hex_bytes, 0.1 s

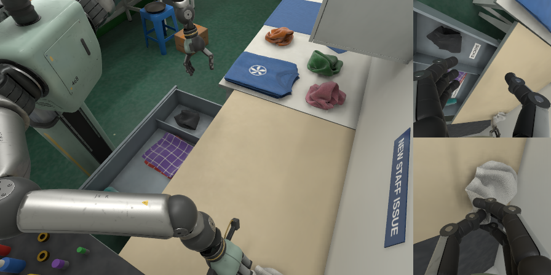R 56 690 46, 42 86 -29, 81 -50 -32, 1, tips 0 -2 142, 23 -6 141, 0 17 149, -23 -1 143. L -53 640 861, 22 95 -23, 96 -25 -11, 80, tips 0 49 145, 23 -48 147, 0 -48 147, -23 -48 147. Base. Camera 1592, -4 81 59, 100 4 0

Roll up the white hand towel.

8038057E5800800800FFF8008008008008008008008008008008008008008008008008008005D2800800800800800800800800800800800800800800800
